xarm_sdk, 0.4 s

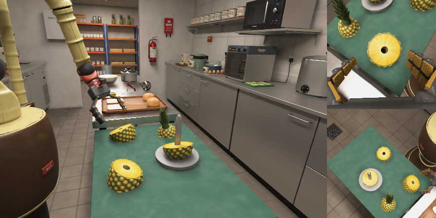R 373 287 942, 58 -25 -78, -52 -85 -12, 132. Camera 694 -578 1299, -9 94 -33, 99 10 2
arm.set_servo_cartesian([372.7, 287.0, 941.6, -171.5, -37.9, -36.9])
arm.set_gripper_position(848)

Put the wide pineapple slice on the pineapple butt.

arm.set_servo_cartesian([375.0, 284.9, 938.5, -171.5, -37.8, -36.5])
